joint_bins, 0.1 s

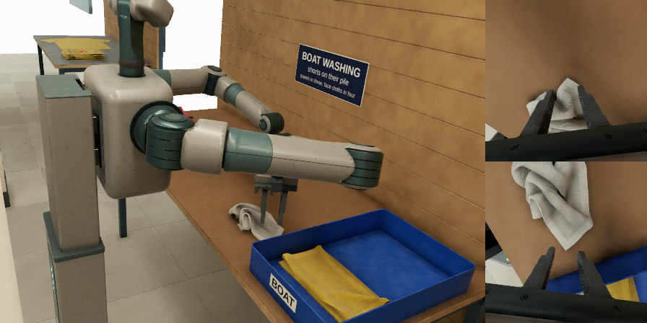R joints 87 31 -104 123 -102 78 -147, 470 -102 892, 0 0 -100, 87 -49 0, 44. L joints 87 27 -102 107 83 -77 133, 555 82 892, 0 0 -100, 78 -62 0, 46. Torso joints 744. Base. Camera -241 -1088 1611, 47 79 -40, 87 -48 8

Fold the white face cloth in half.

126 128 127 127 125 127 128 88 126 127 127 127 126 129 128 91 128 128 128 128
